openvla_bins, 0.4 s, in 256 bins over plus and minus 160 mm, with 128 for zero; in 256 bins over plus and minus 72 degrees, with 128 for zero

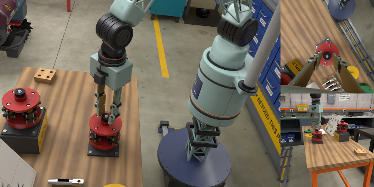R -124 74 1103, -14 77 63, 77 48 -42, 46. Camera 924, 13 -77 -63

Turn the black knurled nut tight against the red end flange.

144 86 103 128 128 128 95
